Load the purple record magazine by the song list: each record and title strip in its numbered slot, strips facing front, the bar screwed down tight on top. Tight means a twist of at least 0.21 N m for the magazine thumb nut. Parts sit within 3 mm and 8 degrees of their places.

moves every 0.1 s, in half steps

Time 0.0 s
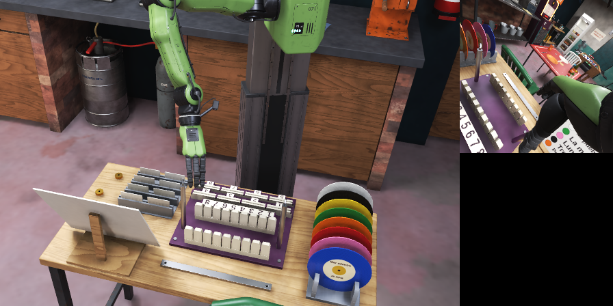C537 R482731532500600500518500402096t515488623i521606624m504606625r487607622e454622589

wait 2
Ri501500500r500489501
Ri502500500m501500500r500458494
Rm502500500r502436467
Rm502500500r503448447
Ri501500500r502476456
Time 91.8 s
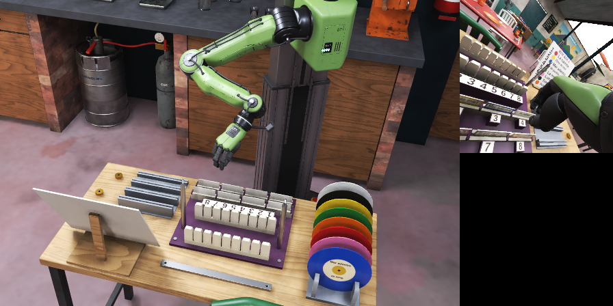C537 R501759575473596491442476422012t515534624i524561625m506560625r490540566e473705648

hold
B500500501
R502500501 B500500509
B500500524
R503500499 B500500540
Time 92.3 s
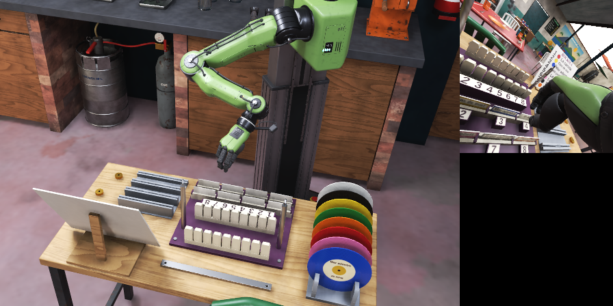C537 R506759572474596489446476420012t515534624i524561625m506560625r490540566e474705645

R504500497 B500500554
B500500564
B500500569
B500500568
B500500564
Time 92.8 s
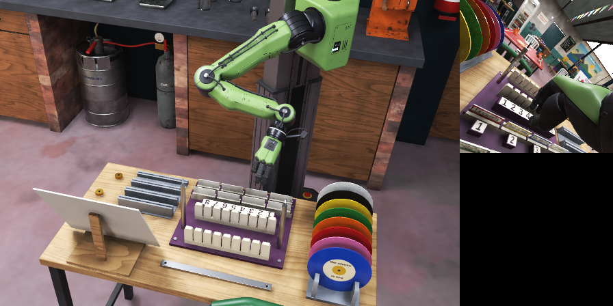C537 R536759556477596484466477409012t515534624i524561625m506560625r490540566e487706620

B500500556
B500500544
B500500528
hold
R497500501
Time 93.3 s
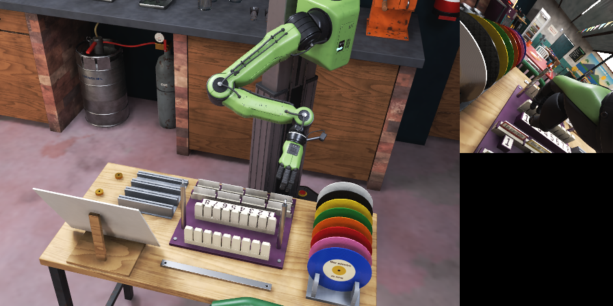C537 R552759551479596481477477405012t515534624i524561625m506560625r490540566e497706607

hold
hold
hold
hold
R510494489498500499500
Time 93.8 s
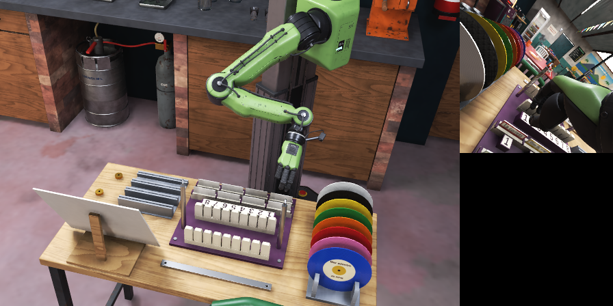C537 R551759551479596481477476406012t515534624i524561625m506560625r490540566e497705608

R520488476
R532482464497500496500
R540476452498500495500
R548470441498500495500
R556464429499500493500
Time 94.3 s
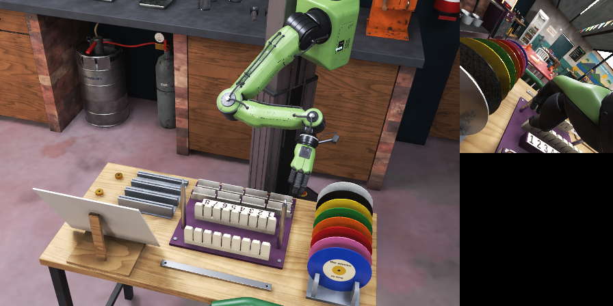C537 R560754541482596480476476406012t515534624i524561625m506560625r490540566e507719606

R562458421499500493500
R564454415502498492500
R568452412504498491500
R566454412507496490500
R561460416507496490500
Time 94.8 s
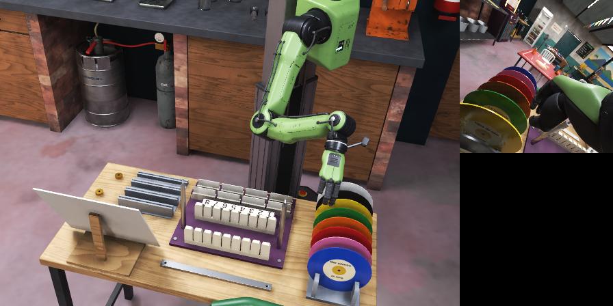C537 R580741516491598484476483405012t515534624i524561625m506560625r490540566e537730593

R555468424508494493500
R548478436510494494500
R540492448511494496500
R523512471509494500500
R507526490505494503500
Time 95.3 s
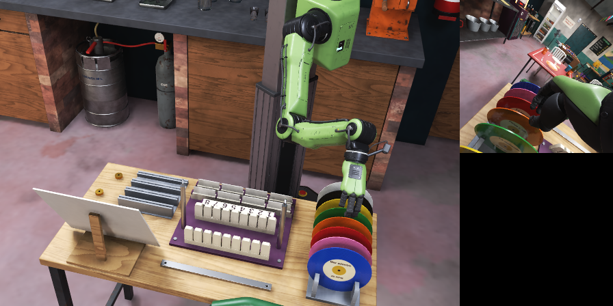C537 R591738503495600493480493402012t515534624i524561625m506560625r490540566e557725583

R501520498504496502500
hold
hold
hold
R500508500500500500500
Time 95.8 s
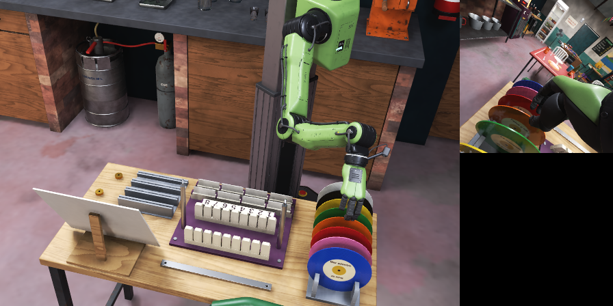C537 R591741503494600495482494402012t515534624i524561625m506560625r490540566e557726583

R500516500502498501500
R503524499505496503500
R503526499505496503500
R503522499504496502500
R503518499504498502500
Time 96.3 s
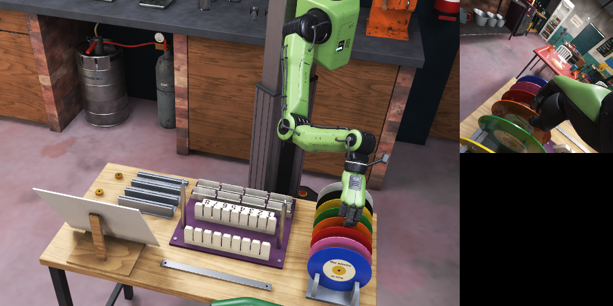C537 R591747502492600498485497401012t515534624i524561625m506560625r490540566e558727584

R502510501
hold
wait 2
Rt500504500i500495500m500496500
hold
Ri500495500m500495500
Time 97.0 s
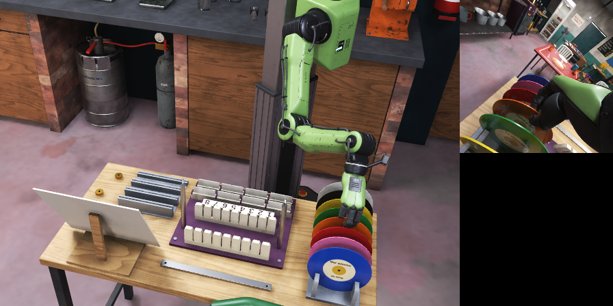C537 R591748503492600499485498401006t515536624i524557625m506557625r490540566e559727584

Rt500504500i500495500m500495500
Ri500495500m500495500
Rt500503500i500495500m500495500
R500490500498500499500i499498499m500499499
R497474501493504497500t501509497i498496498m500498498r500500498
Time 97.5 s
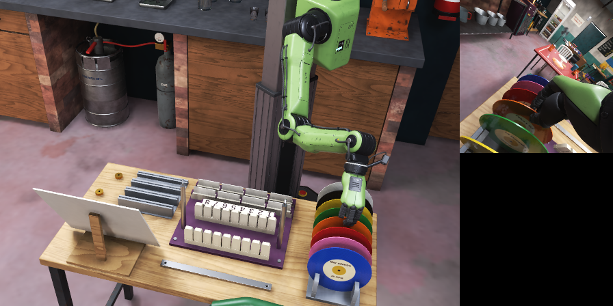C537 R591747503492600499485497401000t515538625i524553626m506552626r490540566e559727584

R492454503489508495500t502516493i498494496m499495496r500500497
R491438505486510493500t502517493i498493497
R491434509480510491500i498491497m499492497r500500497
R495444520474504490500r500500497
R499456530468498489500
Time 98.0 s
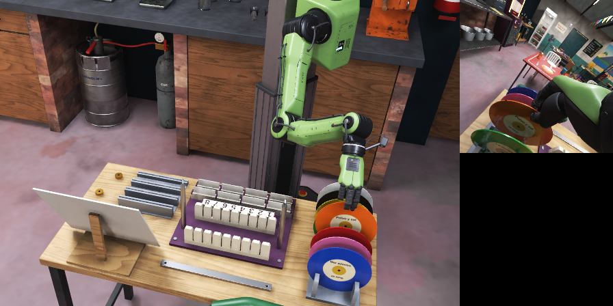C537 R590734504498599485478485404000t515540623i523553625m506552625r490540562e552726584

R503464537465492486500m500493496r500500497
R508468539464486483500
R511472538465482481500
R514474535467478480500r500501498
R514476531470474479500
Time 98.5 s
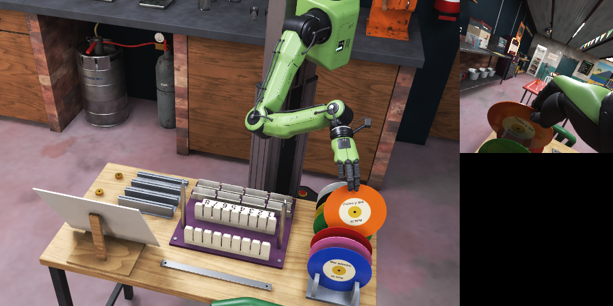C537 R592724512516588455484457411000t515540624i523552626m506552625r490540559e530726593

R513476524474472479500
R512472517479468479500r500501499
R511470505484462482500
R509470491491458487500
R501468474497456492500r500501499
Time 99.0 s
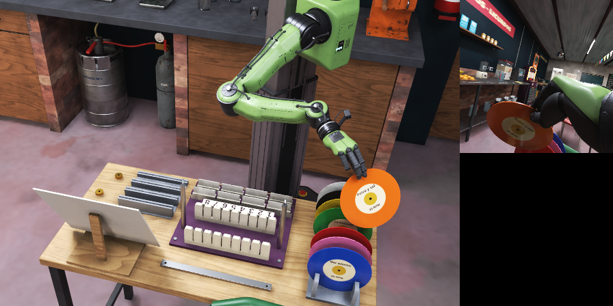C537 R596715516549571450503441419000t515540624i523552626m506552625r490542556e505702593

R494468457503456499500
R482468449505458504500
R470468446505462509500
R456466448506464511500
R442464455508464517500
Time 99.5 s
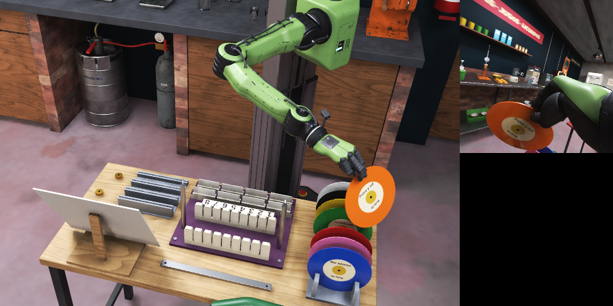C537 R590707504560576474536445425000t515540624i523552626m506552625r490543556e503667585

R427460462507466519500
R415458469506468520500
R405456477503472521500
R397456485503474521500
R392460494501476522500
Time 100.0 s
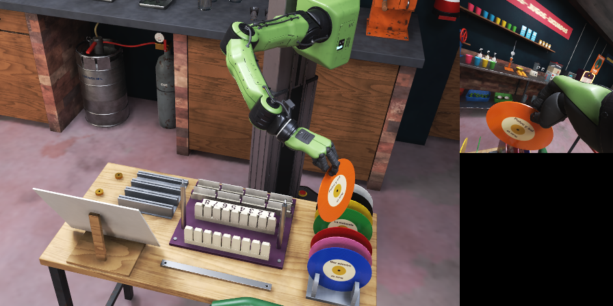C537 R566696496549587493565458437000t515540624i523552626m506552625r490543556e510650581

R391466502499476522500
R389472510497478521500
R388480518496480522500
R388494527494482522500
R393514536493482519500
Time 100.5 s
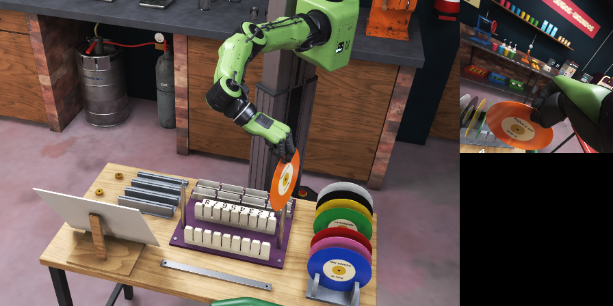C537 R535690499532595497583470452000t515540624i523552626m506552625r490543556e514650579

R399534541495482515500
R404552545496484514500
R411566549497484512500
R416572551497486512500
R422574554495486511500
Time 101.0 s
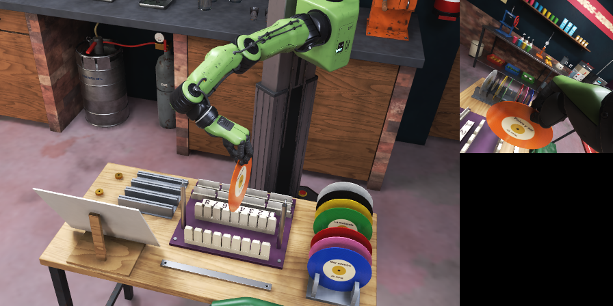C537 R509703511521598496592479466000t515540624i523552626m506552625r490543556e510660579

R423576555495488511500
R424574557494490508500
R426568558494490508500
R432560554493492510500
R442552548494494508500e477522525
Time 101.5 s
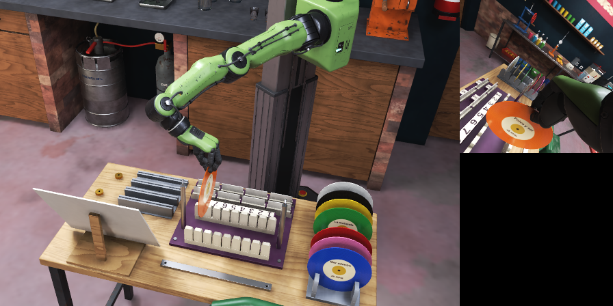C537 R489722525514599492596485476000t515540624i523552626m506552625r490543556e503672585

R461544535495498506500
R483540518
R497530505499500502500
R500514500t501515495
hold
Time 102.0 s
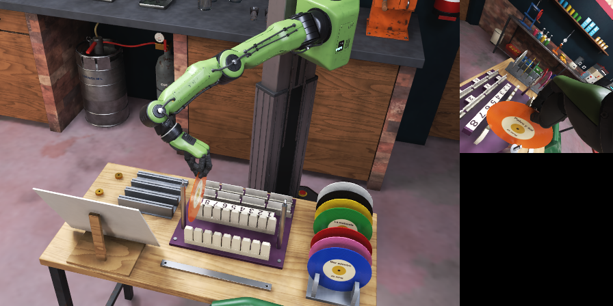C537 R483731530511599489597487478000t515540624i523552626m506552625r490543556e500675588

hold
hold
hold
hold
hold
R503498499
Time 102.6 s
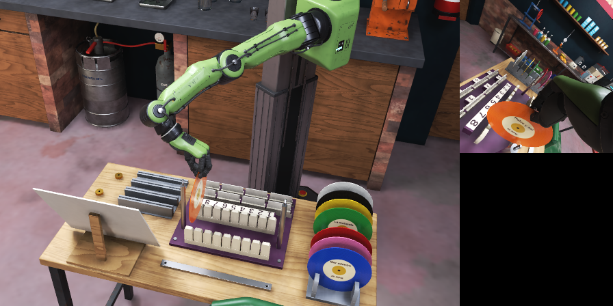C537 R483731530511599489597487478000t514540624i523552626m506552625r490543556e500675588

hold
hold
R500500500
R500502500
R501510503496498498500
R500522504495498497500
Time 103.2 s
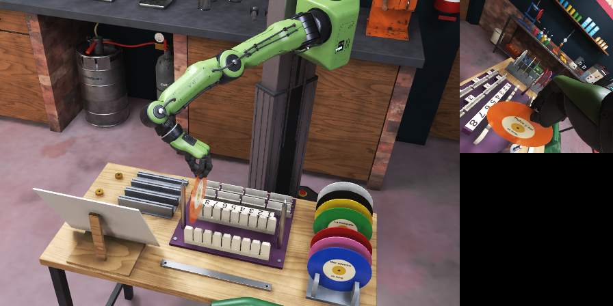C537 R484732530511599488597486478000t514540624i523552626m506552625r490543556e500675589

R500528504494498499500
R500530504
R500532504496500500500
R501536503495502502500
R501538503
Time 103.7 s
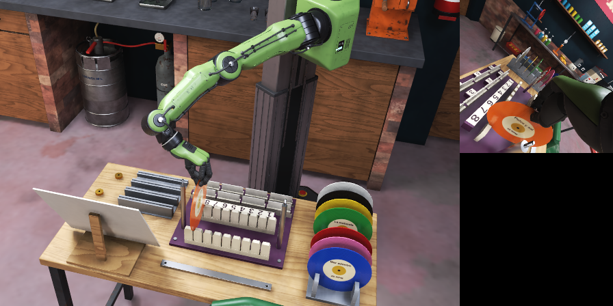C537 R484741531512598484597485479000t514540624i523552626m506552625r490543556e498678591

R501538503497506501500
R502532501498508499500
R500524500500510500500
R500512500502508501500
hold
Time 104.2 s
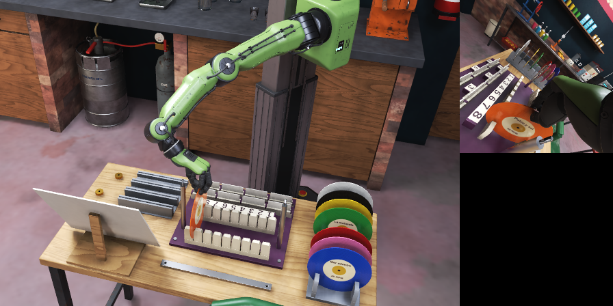C537 R484748531510598483595485473000t514540624i523552625m506553625r490543556e497680593

Rt502515494i499493497
hold
R500500500t501511496i499495498m499494498
Rt500504499i499498499m500498499
Rt500499500i499501500m500501500
Rt500498500i500502500m500502500
Rt500497500i500503500m500503500
Rt500496500i500504500m500504500
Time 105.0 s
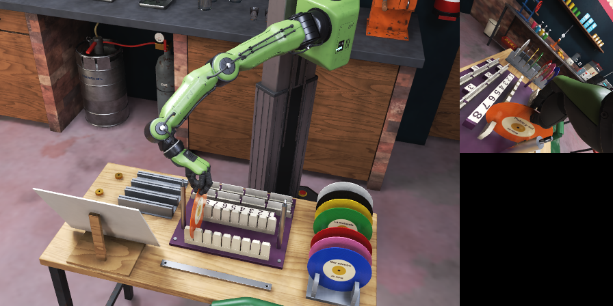C537 R484748531510598483595485473002t514538624i524554625m506555625r490543556e497680593

Rt500494500i500507500m500505500r500498504
Rt501497500m500504500r500497506
Rt501498500r500497507
Ri500501500r500499506
Rr500500504
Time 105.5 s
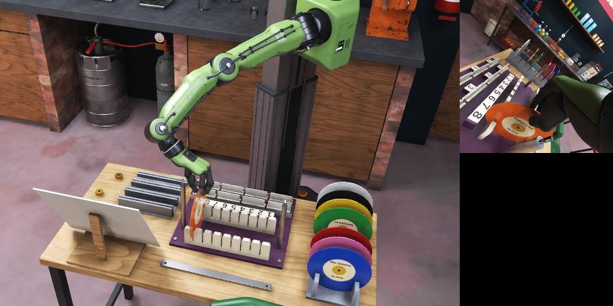C537 R484748531510598483595485473012t515533624i524561625m506560625r490540562e497680593

Rr500501503
R500496500500500500500
R500482500503500499500
R504466497508500497500
R517456488511502494500
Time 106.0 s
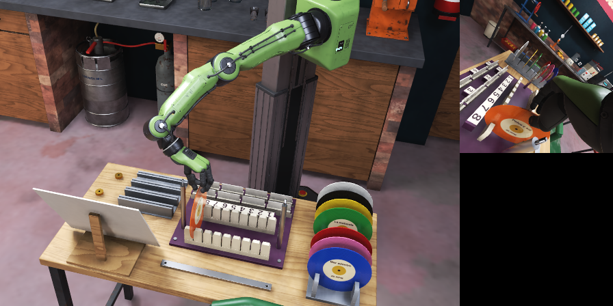C537 R484745531511598486595485472012t515533624i524561625m506560625r490540566e498679592

R533454476511506492500
R557462458510510487500
R579474449511512485500
R594484440510516483500
R604492438509520482500
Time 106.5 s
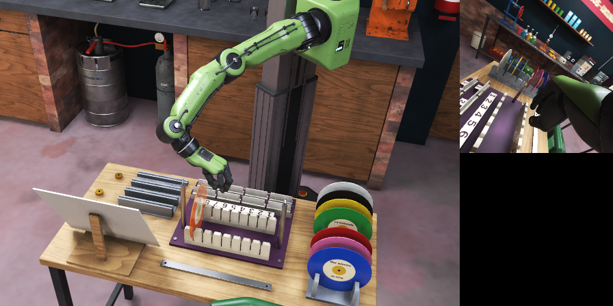C537 R501736520522597494590478461012t515533624i524561625m506560625r490540566e501673587

R607500442504522482500
R608506445501524483500
R611510448501526485500
R613510452500528487500
R617512458498532486500
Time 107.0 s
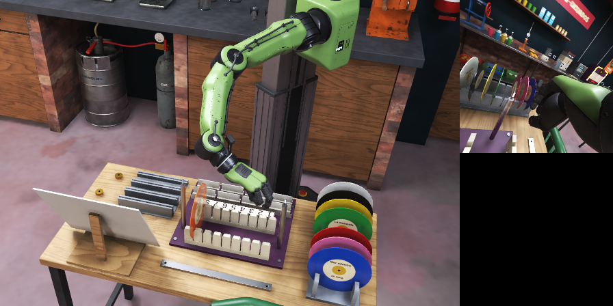C537 R528737507533594493576469444012t515533624i524561625m506560625r490540566e502671586

R618514465493536486500
R615516477491540487500
R606516490490540489500
R598514504489540490500
R587512517490542493500
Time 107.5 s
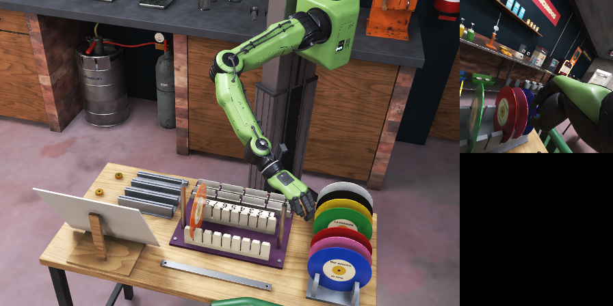C537 R561741500538589473546457423012t515533624i524561625m506560625r490540566e500678589

R576508531490542493500
R568502543490542493500
R562496551493542497500
R556492555498540499500
R553490556504540500500
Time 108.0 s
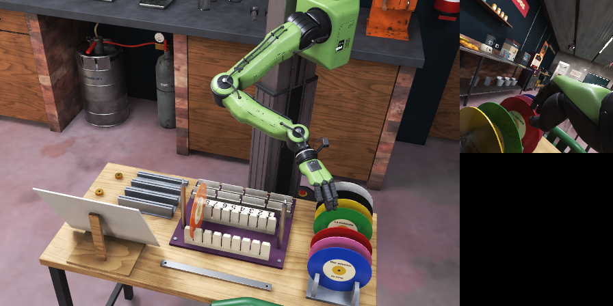C537 R577741510529585455515450415012t515533624i524561625m506560625r490540566e503703597

R553488556513540501500
R553486556522536504500
R550486554531532506500
R544488547538526504500
R539492540539520505500
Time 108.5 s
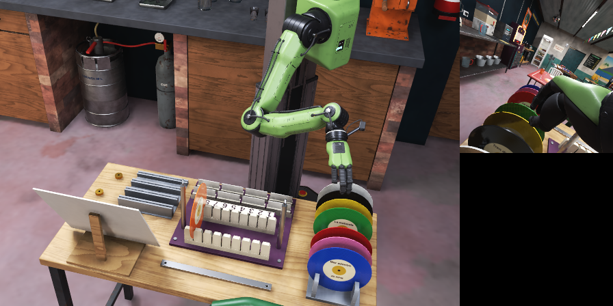C537 R591737525513593465486467407012t515533624i524561625m506560625r490540566e533733600

R529496531537514506500
R521502521532510506500
R513516510522502506500
R508528502513496506500
R501522498
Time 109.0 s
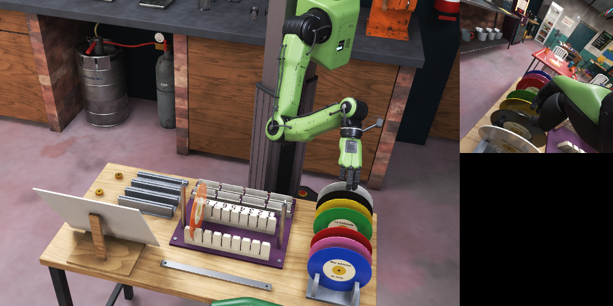C537 R597740532505600492480493402012t515533624i524561625m506560625r490540566e550736596

hold
hold
hold
R503508499502498501500
R503518499504498502500
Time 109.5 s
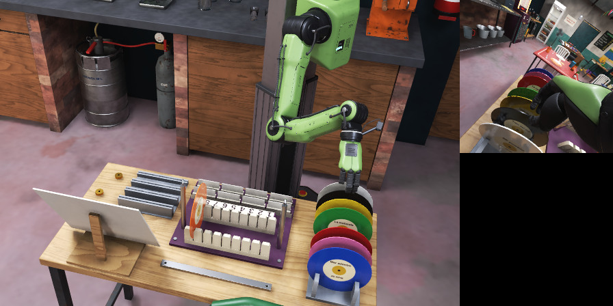C537 R597741532505600493481494402012t515533624i524561625m506560625r490540566e551737597

R503524499505496503500
R504526497505496504500
R504524497505496503500
R503518499504498502500
hold
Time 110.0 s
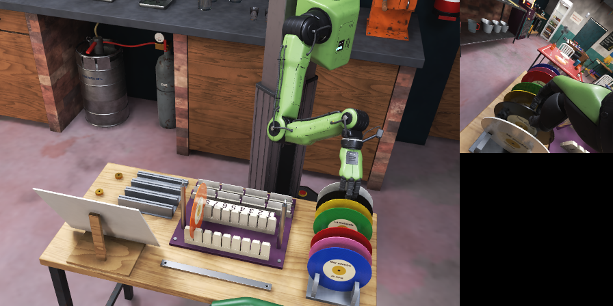C537 R598748532502600498484498401012t515533624i524561625m506560625r490540566e552738598

hold
hold
Rt500504500i500495500m500495500
hold
Rt500504500i500495500m500495500
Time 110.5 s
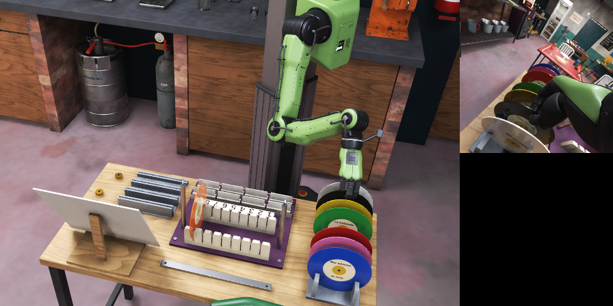C537 R598748532502600498484498401005t515536624i524557625m506556625r490540566e552738599

Rt500504500i500495500m500495500
Rt500504500i500495500m500495500
Rt500504500i500495500
R499492502498502499500t500502499i500498499m500499499
R496474503493504497500t501509496i499496497m500496497r500500498
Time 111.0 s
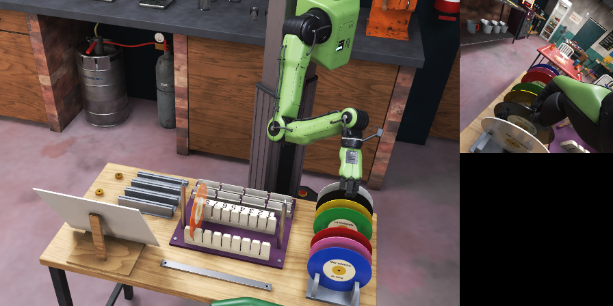C537 R598746532503600496483497402000t515538625i524553626m506552626r490540566e552738598

R492454503488508492500t502516494i498493497m499494496r500500497
R489440506485510491500t502517493i498493497m499493496
R494432508482510487500t502516494r500500497
R503430512479506484500i498492496m499492496r500500497
R514432518475502477500
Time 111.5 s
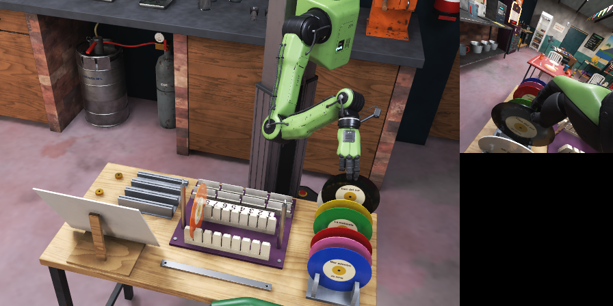C537 R597729533515597479475483405000t515540624i524552625m506552625r490541561e547735596

R523436522472498471500i498492497r500500497
R527440522470494470500
R526446519471490469500
R525452512471488469500r500501498
R522458504472486471500
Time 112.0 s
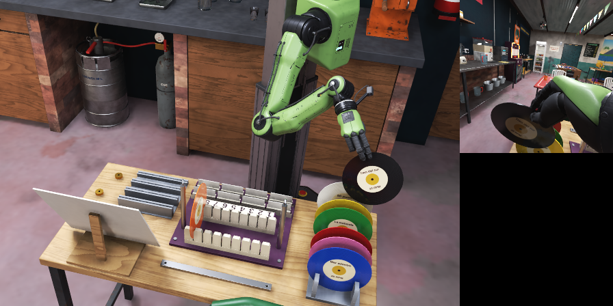C537 R604715537540582459474467409000t515540624i524552625m505552625r490541558e538734598

R517468488471482473500
R506478468471478477500r500501498
R491486449474474485500
R480492433479470492500
R474494424487468500500
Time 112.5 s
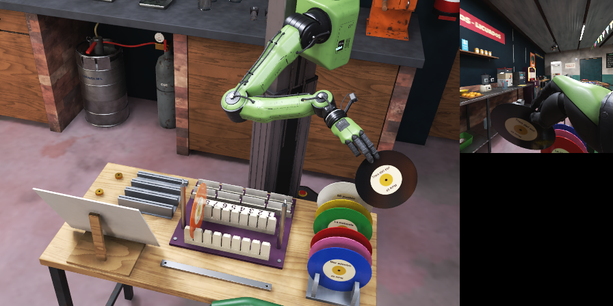C537 R605708525564561454489448415000t515540624i524552625m505552625r490542556e511713595

R469492421492468507500
R463488419495468511500
R456486420498468514500
R446484426501468516500
R436480434502468519500
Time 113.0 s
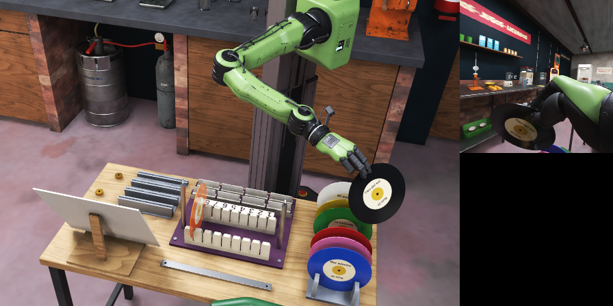C537 R593705505568569473521447418000t515540624i524552625m505552625r490542556e502674587

R427474444501468521500
R418470453503468521500
R407466463502470523500
R397464474502472525500
R393464487500474524500
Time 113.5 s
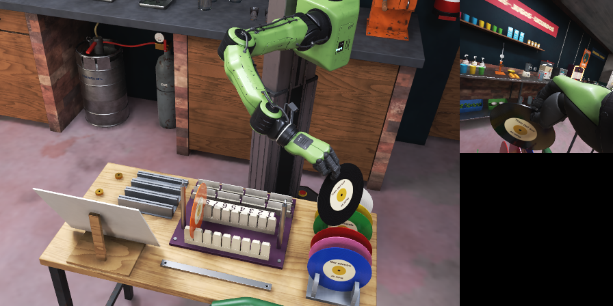C537 R567698494556582492554456428000t515540624i524552625m505552625r490542556e507655583

R391466497498476523500
R389470505497476525500
R390476513497478525500
R390482521496478522500
R393494531496480522500t501515494i497491496m500493496r500501500
